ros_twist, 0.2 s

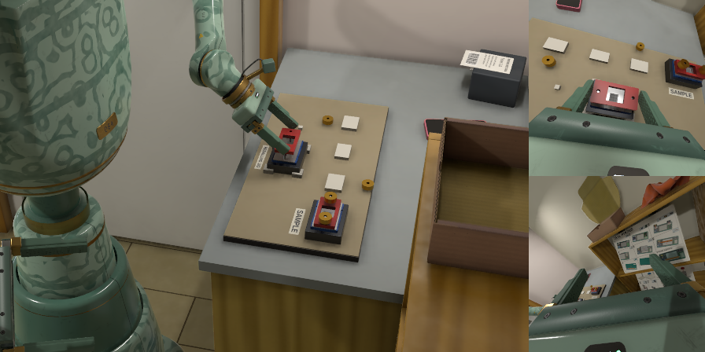R 407 -446 384, 80 60 -10, 52 -76 -37, 110. L 343 337 79, 73 14 -66, 20 -98 0, 79. Base. Camera 860 -967 1071, -31 72 -62, 92 40 1

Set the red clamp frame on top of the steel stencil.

right_twist: {linear: {x: 0.000, y: 0.000, z: 0.000}, angular: {x: 0.00, y: 0.00, z: 0.00}}
right_gripper: {position: 0.110}
left_twist: {linear: {x: 0.005, y: 0.003, z: -0.023}, angular: {x: 0.00, y: 0.00, z: 0.00}}
left_gripper: {position: 0.076}
cmd_vel: {linear: {x: 0.000, y: 0.000}, angular: {z: 0.00}}
